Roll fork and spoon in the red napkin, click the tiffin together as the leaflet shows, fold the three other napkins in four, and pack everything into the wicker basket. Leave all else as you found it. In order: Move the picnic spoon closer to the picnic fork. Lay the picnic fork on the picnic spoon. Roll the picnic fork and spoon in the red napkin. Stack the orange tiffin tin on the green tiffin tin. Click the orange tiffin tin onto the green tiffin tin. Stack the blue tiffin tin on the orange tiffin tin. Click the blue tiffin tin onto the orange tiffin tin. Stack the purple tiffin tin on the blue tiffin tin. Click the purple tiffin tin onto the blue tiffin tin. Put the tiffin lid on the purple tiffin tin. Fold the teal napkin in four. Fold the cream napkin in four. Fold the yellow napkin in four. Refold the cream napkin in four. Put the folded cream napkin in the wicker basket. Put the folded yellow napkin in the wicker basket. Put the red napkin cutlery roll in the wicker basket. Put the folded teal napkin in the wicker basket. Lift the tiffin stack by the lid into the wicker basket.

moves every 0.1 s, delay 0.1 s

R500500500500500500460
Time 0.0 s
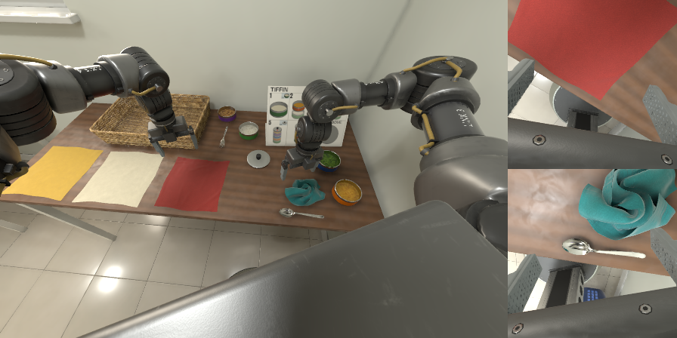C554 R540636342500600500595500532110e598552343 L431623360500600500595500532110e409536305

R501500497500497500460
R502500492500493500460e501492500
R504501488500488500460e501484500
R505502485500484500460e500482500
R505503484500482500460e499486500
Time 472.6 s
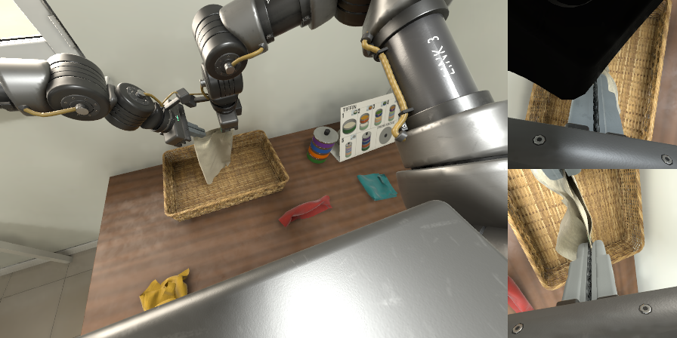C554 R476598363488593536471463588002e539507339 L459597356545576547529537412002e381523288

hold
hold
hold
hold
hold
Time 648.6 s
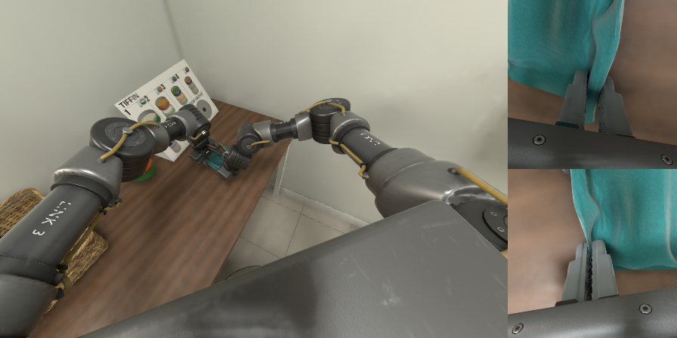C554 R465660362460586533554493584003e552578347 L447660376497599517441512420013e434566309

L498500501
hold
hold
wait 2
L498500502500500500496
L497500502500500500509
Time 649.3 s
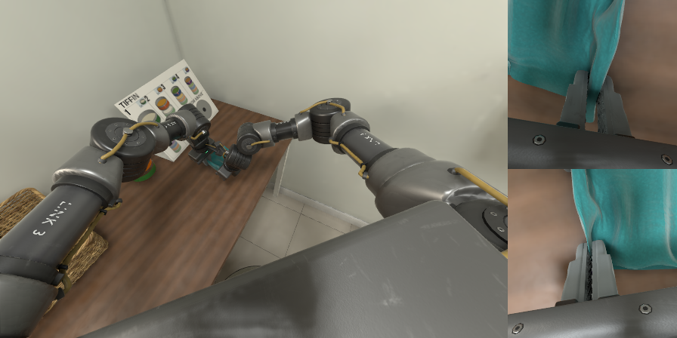C554 R465660362460586533554493584003e552578347 L447660376497599517442512420011e434566309

L496500502
L496500502501500500497
L496500502500500500497
L496500503
L496502503
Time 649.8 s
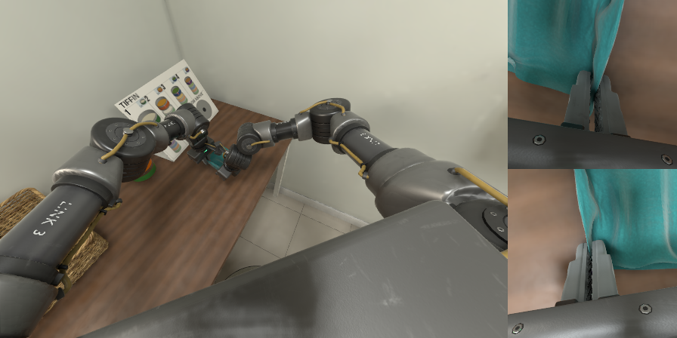C554 R465660362460586533554493584003e552579347 L446660377498599517441512420007e434566309

L496501502
L496501502
L495501503
hold
hold
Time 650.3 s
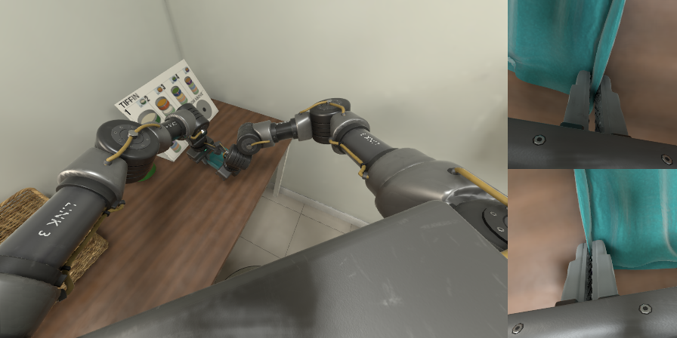C554 R465660362460586533554493584003e552579347 L445660377498599516441512420007e435567309

hold
L499500500
L501500499
L502500499501500501495
L503500498
hold
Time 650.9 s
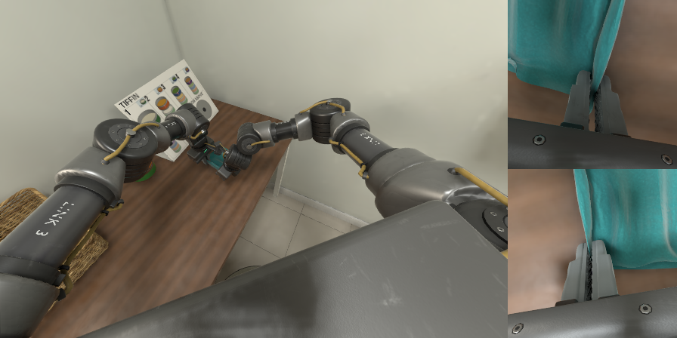C554 R465660362460586533554493584003e552578347 L446660377497598517441512420004e434566309

hold
hold
R501502499500500499500 L501498500
R501500500501501498500 L501495501501500499500
R501497501502502497500 L501492501
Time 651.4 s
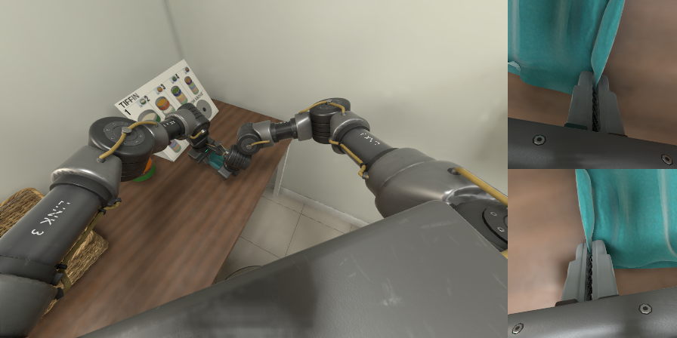C554 R465660362461586533554492584003e552578347 L447659376497598518441513420003e434566309

R501494501503503497500 L501489501502500498500
R501492501504503497500 L502488501502499498500
R501491502504503497500 L502488501503499498500
R501490502504501497500 L502489502503499498500
R502490503504499497500 L502490502503498498500
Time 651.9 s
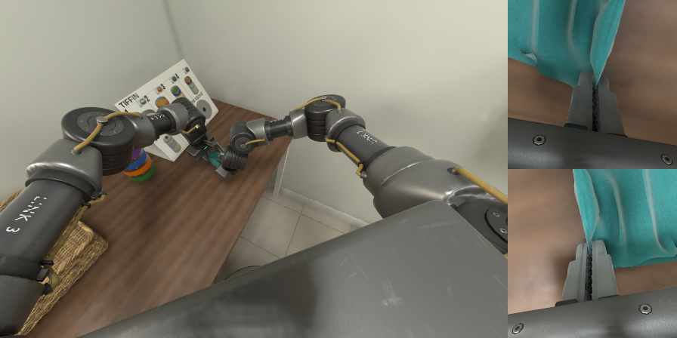C554 R466656363467585540558484580003e547576347 L447654377500598522443518420003e427561309

R502489503503499497500 L502490502503498498500
R503488503504498497500 L502489502503499498500
R503487504504498497500 L502490502503499497500
R504488504504498498500 L502491502503498497500
R503489503503499498500 L501493501503499498500
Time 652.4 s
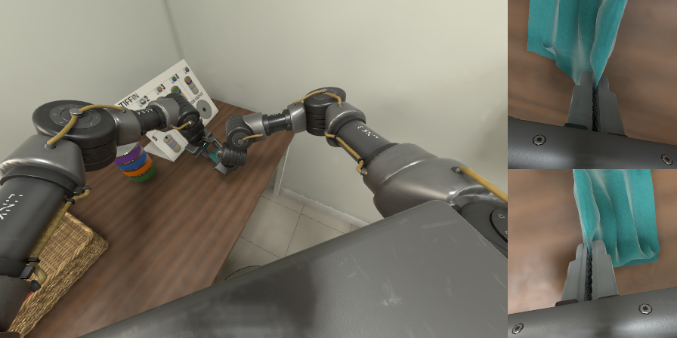C554 R467650365470584545554476581003e546572348 L448648378503596527446525419003e421557309

R503492502502499498500 L501494501502499499500
R501496501
hold
hold
hold
R501493501501499500500e500492501 L501493500501499499500
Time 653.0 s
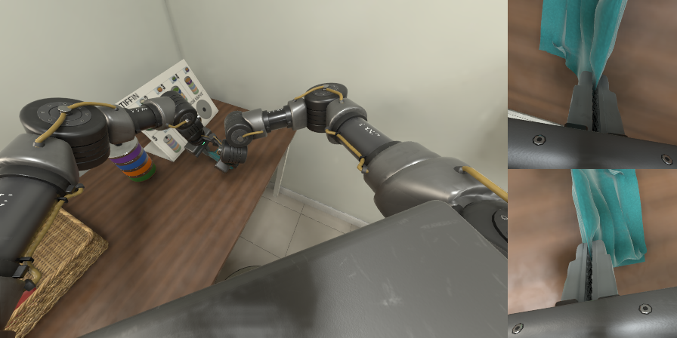C554 R468647366471583547552473581003e546569349 L449646378504595530448527419003e418555308

R503485502502498499500 L502485500502498499500
R504478503503497498500 L501477500503497498500
R504475502503496498500 L502474499504496498500
R503472503504495498500 L502472499505495497500
R503473503504495497500 L501473498504494497500
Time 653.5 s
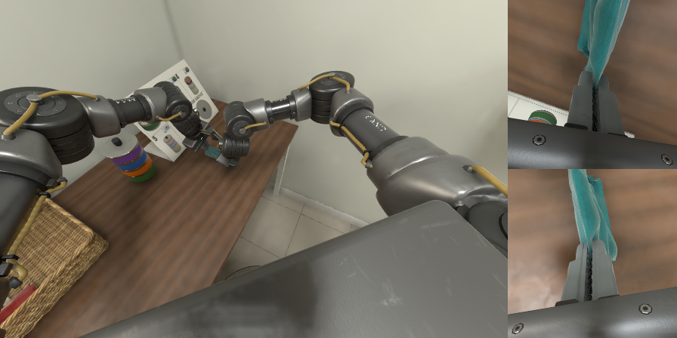C554 R470636367470582550546467582003e547561350 L450635378505593536454534418003e412548307

R502473502505494497500 L500473497504493498500
R500475500505493498500e502480501 L499476496504493498500
R499478499504492498500 L499478495504492498500
R499480499504491498500 L498480493504491499500
R499481498504491499500 L498481491504491499500
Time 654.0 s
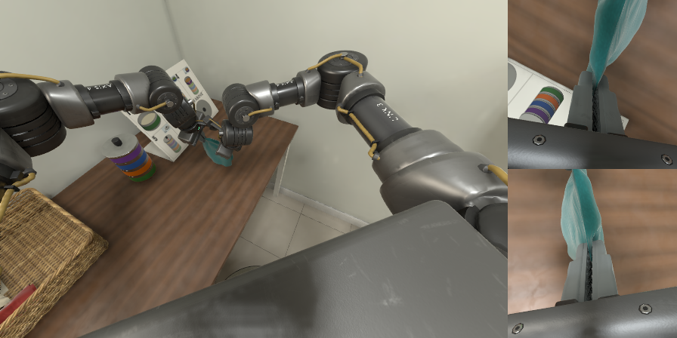C554 R470624367467579552535459584003e548553351 L450623376504590543466541416003e407542305

R499482497504491499500 L497481490504491499500
R499482497504491499500 L496482488504491499500
R498482496503491499500 L496483487504491498500
R498482496503491499500 L495483487503491498500
R498482495504491499500 L495483487503491499500
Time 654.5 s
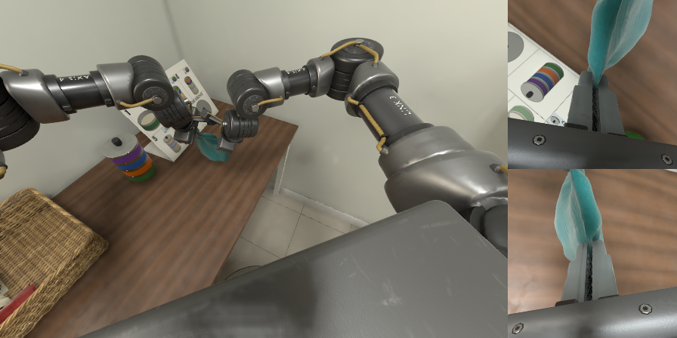C554 R469614366460576551519453586003e553547351 L447613370498587550481549415003e401537303

R498482495504491498500 L494482487504491498500
R496482494504491498500e500485499 L493483486504491498500
R493482492504492498500 L490483484504491498500e492485493
R490482491505491497500 L488483483504491497500e493478491
R488483490504491497500 L487484482504491497500e493475489
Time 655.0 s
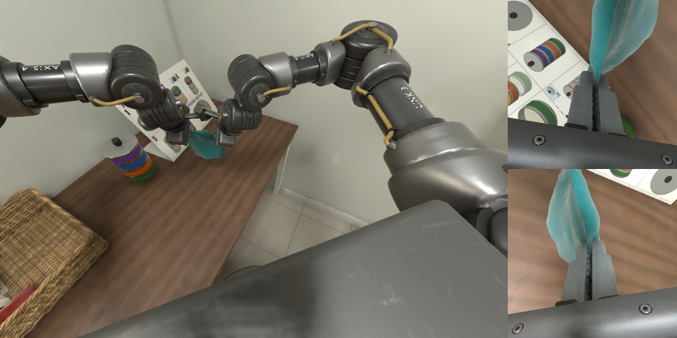C554 R467604362454574550503446584003e554540350 L443604362492583555498555417003e397530299

R487483488504492497500 L487484481504492498500e494473488
R486483487504492498500 L487485481503492498500e496472488
R484483487504492498500 L487486481503492498500e498473488
R487487489503493498500 L489489485503494498500e499478489
R490490492503495498500 L492492489502496499500e500484492
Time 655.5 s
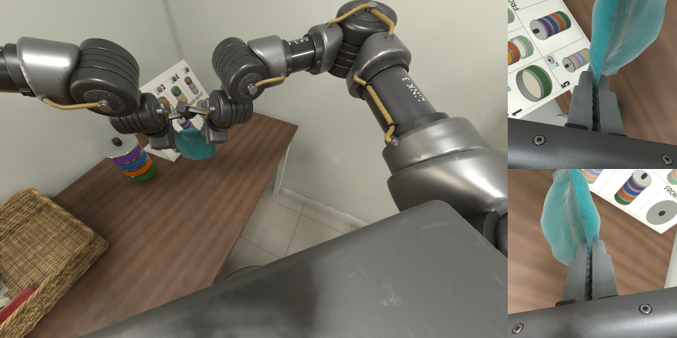C554 R459595356450572547488440579003e548533349 L436596353487579560512561422003e394516293

L495496494500497500500e500492496
Le500498499
hold
hold
hold
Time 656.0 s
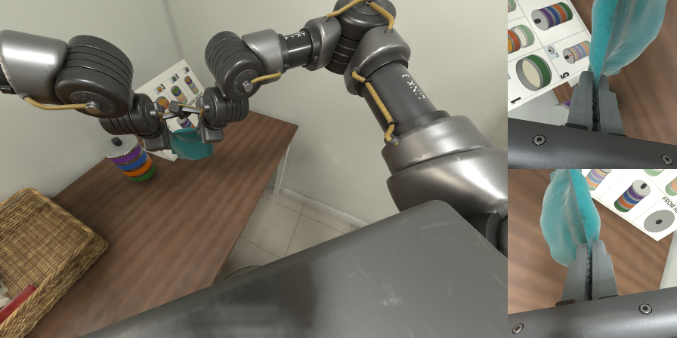C554 R457593354449572547485438577003e546530348 L435594350486579560515561423003e394512291

hold
L500499499
R500500500
hold
hold
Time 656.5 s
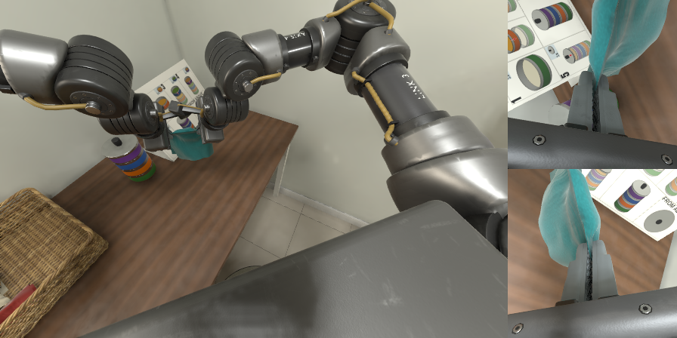C554 R457593354449572547485438577003e546530348 L435594350486579560515561423003e394511291

hold
hold
hold
hold
B500500501
B501500506
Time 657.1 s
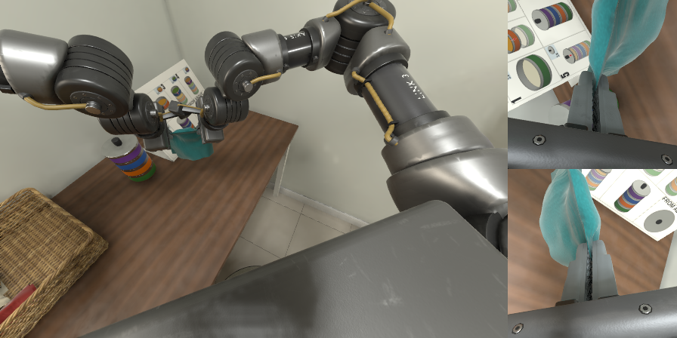C554 R457593354449572547485438577003e546530348 L435594350486579560515561423003e394511291

B502500515
L499500500501500499500 B504500526
R498500499 L498500499 B506500537
R497500499500499500500 B507500546
B508500554
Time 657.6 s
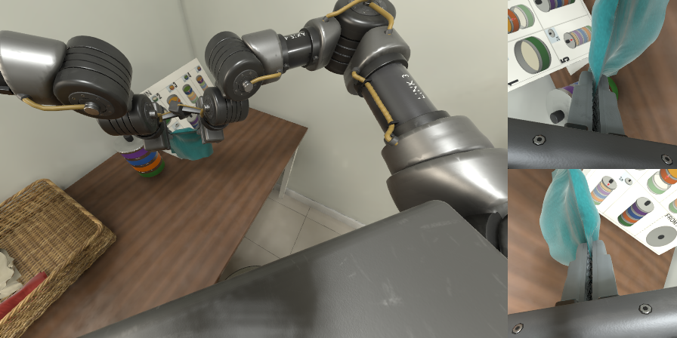C554 R457593354449572547485438577003e545530348 L435594350486578560515562423003e393512291

L499499499 B509501560
B510501567
L499500499 B511501572
B512501576
R498500500 B512501578
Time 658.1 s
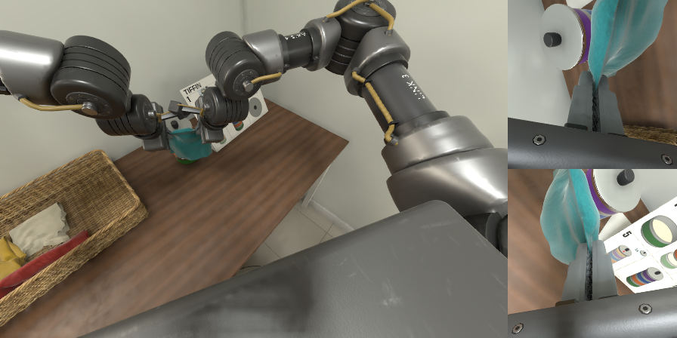C554 R457593354448572547484438577003e546531348 L434594350486578560515562423003e393512290

B512501579
L500499499 B512501579
B512501578
B511501575
B511501570
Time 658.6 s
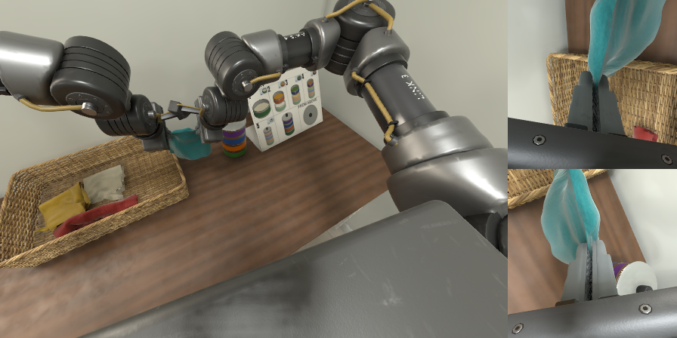C554 R457593354449572547484438577003e546531348 L434594350486579560515562423003e393512290

R501500499 B510501565
B509501559
B508501551
R502499500 B507501543
L501500500 B505501532
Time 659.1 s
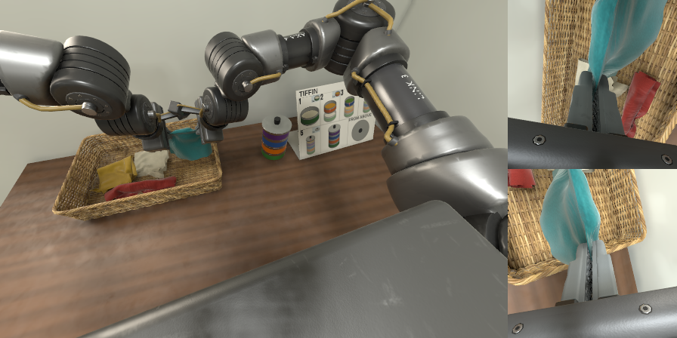C554 R457593354449572547484438577003e546531348 L434594350486578560516562423003e393512290

B503500523
L502499500 B502500514
R503499500 L503499500
hold
R501500500
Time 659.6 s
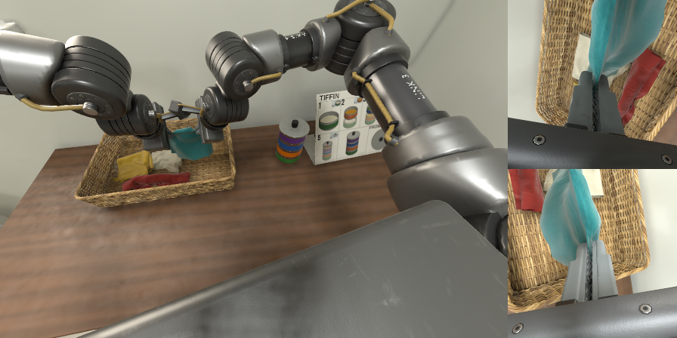C554 R457593354449572547484438577003e546531348 L435594350486578560515562423003e394512291

hold
hold
hold
hold
hold
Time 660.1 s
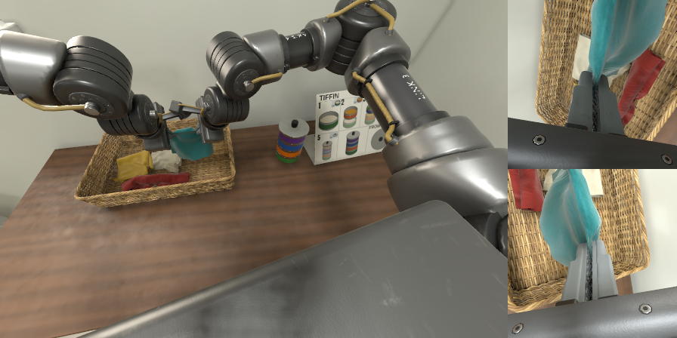C554 R457593354449572547484438577003e547531348 L435594350486578560515562423003e394512291

hold
R499500506501501500500 L498500506501500500500
R497500513502501500500 L496500514502501500500
R495500520502501499500 L495500521502501499500
R494500525503502499500 L494501525503502499500
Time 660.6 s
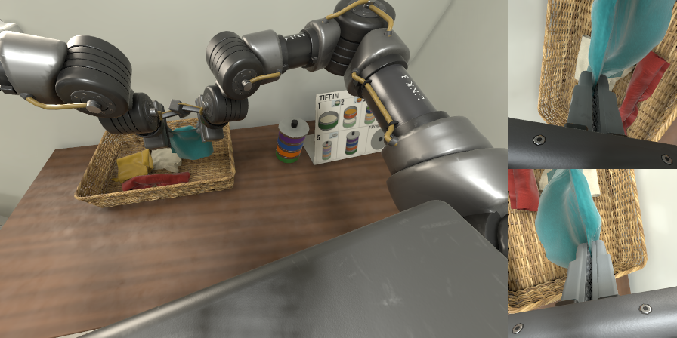C554 R456593358449571548485437576003e546532349 L434594354487577562515563424003e392514291

R494501526503502499500 L493501527503502499500
R494501525504502500500 L493501526503502499500
R494501525504502500500 L494501526503502499500
R494501525504502499500 L494501526504502500500e498508502
R494501525503502499500 L493502526504501500500
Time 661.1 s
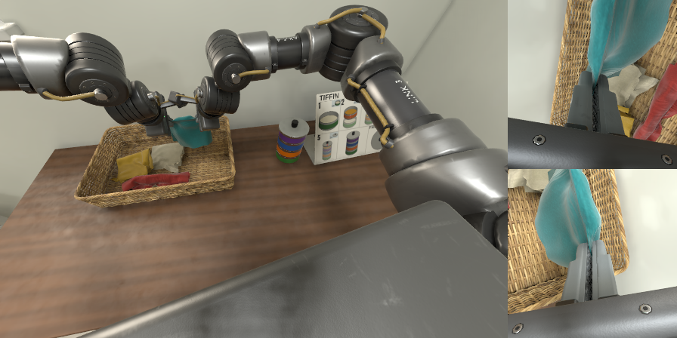C554 R453594371452569554486433573003e545535349 L431595367490575565513566426003e390519292

R494502525503502500500e494503500 L493503525503501499500
R494503525502502499500e493501499 L494504525502502498500
R494504524501502498500 L494505525502502498500
R494505523501502498500 L494505525502502498500
R494507523501502498500 L494507525501502498500
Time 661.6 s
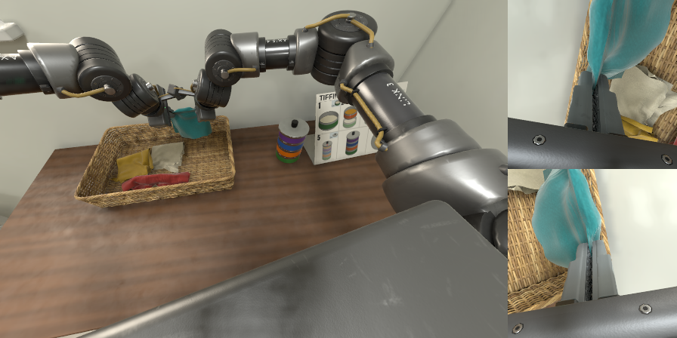C554 R450595384455568558488431571003e542536349 L427597381493572569512569429003e390525294

R495508524501502499500 L494508525501502498500
R495510523501502499500 L495510524501502498500
R495511522501502498500 L495511523501502498500
R495513520500502498500 L495514521500502498500
R496516518 L496517518e510514508
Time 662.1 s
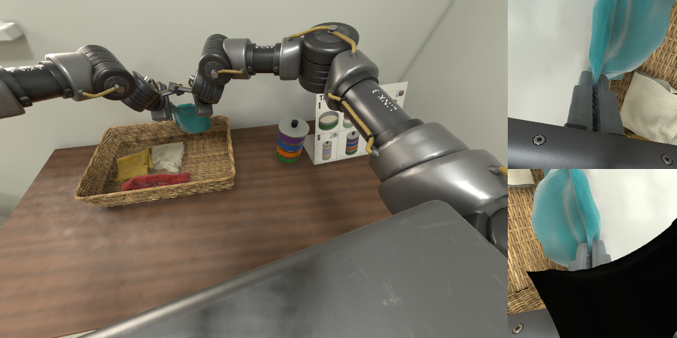C554 R447600397460569561488430571003e535541348 L424602394498571570512570429003e392533297

R497519516500501499500 L496519516500501499500e510515508
R498521513 L498522514e510518508
R498522510 L498524511e509519507
R499524507500500500500 L498525508
R499523505499500500500 L498524507499500499500
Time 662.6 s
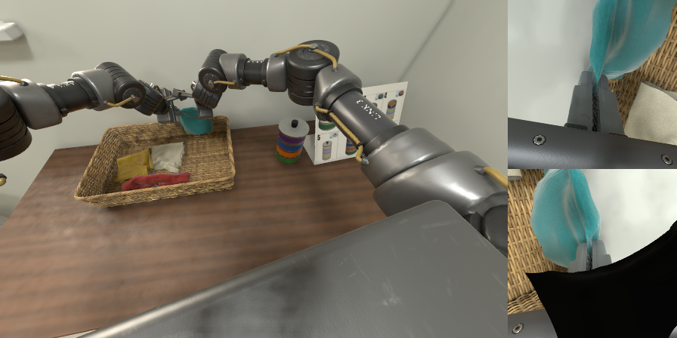C554 R445611405462570561488431571003e530548347 L422613403500572569512569429003e397542301

R500519504 L500520504
R500514503 L500515502
L500507501
R500501499 L500502499
hold
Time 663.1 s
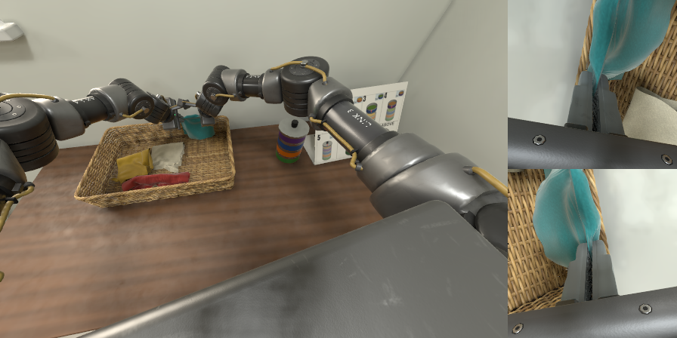C554 R445620407462570560488432572003e528554346 L422622405501573569512568428003e400549303

hold
hold
hold
L500500501
hold
